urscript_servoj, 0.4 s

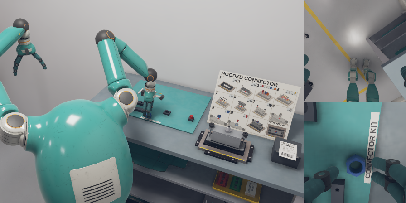R joints 148 29 126 137 74 47 -73, 242 -450 40, 0 1 -100, -71 70 0, 46, tips 0 -32 146, 12 31 147, -12 31 147. L joints 129 45 -75 64 -71 108 -40, 553 98 273, 0 0 -100, 0 -100 0, 126, tips 0 75 145, 12 -74 147, -12 -74 147. Torso joints 436. Base. Camera -999 208 1031, 73 -40 -55, -46 -89 4
servoj([2.5751, 0.5046, 2.2064, 2.3874, 1.2979, 0.8235, -1.2801]) # right
rq_move(162) # right
set_thumb([0.000, -0.032, 0.146]) # right
set_index([0.012, 0.031, 0.147]) # right
set_middle([-0.012, 0.031, 0.147]) # right
servoj([2.2487, 0.7892, -1.3102, 1.1143, -1.2458, 1.8775, -0.6923]) # left
rq_move(0) # left
set_thumb([0.000, 0.075, 0.145]) # left
set_index([0.012, -0.074, 0.147]) # left
set_middle([-0.012, -0.074, 0.147]) # left
set_torso([0.436])
set_base([0.000, 0.000, 0.0000])

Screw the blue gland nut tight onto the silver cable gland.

servoj([2.5625, 0.5352, 2.2432, 2.3895, 1.3464, 0.7865, -1.3188]) # right
rq_move(161) # right
set_index([0.012, 0.031, 0.146]) # right
servoj([2.2522, 0.7902, -1.3093, 1.1152, -1.2452, 1.8797, -0.6909]) # left
